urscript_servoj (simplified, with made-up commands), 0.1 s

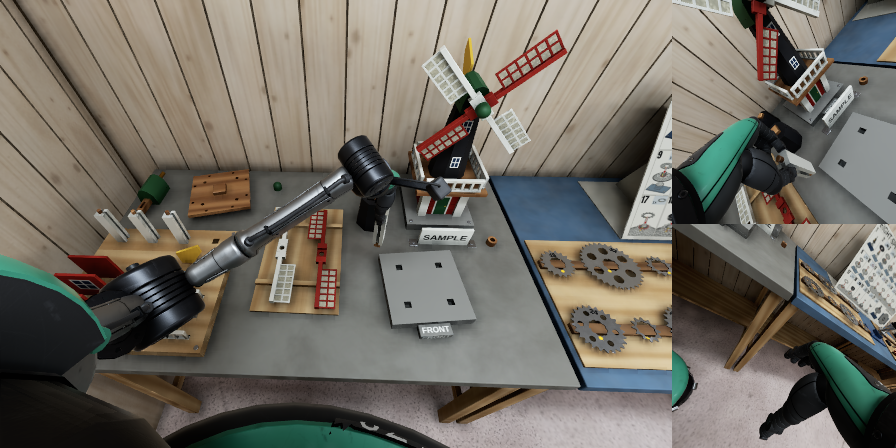R joints -48 -1 46 108 68 -50 -64, 115 -449 797, 1 1 -100, 100 0 1, 96, tips 15 -12 123, 21 106 124, 4 106 125, -13 107 122, -28 104 102. L joints 32 20 -42 105 13 -85 41, 499 55 1007, 0 -2 -100, -100 7 0, 8, tips 16 -30 124, 16 -60 125, 7 -45 63, -10 -43 56, -22 -41 51. Torso joints 399. Base. Head 17 49. Camera 79 23 1454, 62 19 -76, 30 -96 0
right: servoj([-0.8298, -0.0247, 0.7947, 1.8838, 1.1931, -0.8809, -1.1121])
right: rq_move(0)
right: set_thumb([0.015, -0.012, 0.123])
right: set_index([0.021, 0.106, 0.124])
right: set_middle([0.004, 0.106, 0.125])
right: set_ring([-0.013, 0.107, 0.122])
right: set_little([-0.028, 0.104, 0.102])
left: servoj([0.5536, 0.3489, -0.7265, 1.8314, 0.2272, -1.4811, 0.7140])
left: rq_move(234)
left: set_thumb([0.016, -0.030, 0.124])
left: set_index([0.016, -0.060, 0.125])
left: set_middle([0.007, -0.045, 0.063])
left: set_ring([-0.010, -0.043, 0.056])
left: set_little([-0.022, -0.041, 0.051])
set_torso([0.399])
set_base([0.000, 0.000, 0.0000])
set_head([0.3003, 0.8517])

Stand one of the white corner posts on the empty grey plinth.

right: servoj([-0.8295, -0.0245, 0.7948, 1.8831, 1.1942, -0.8812, -1.1127])
left: servoj([0.6348, 0.1824, -0.8343, 1.6759, 0.0746, -1.5591, 0.9255])
left: rq_move(255)
left: set_thumb([0.017, -0.050, 0.117])
left: set_index([0.020, -0.040, 0.117])
left: set_middle([0.007, -0.045, 0.062])
left: set_ring([-0.010, -0.042, 0.056])
left: set_little([-0.021, -0.041, 0.051])
set_base([0.000, 0.000, -0.0002])
set_head([0.2976, 0.8497])
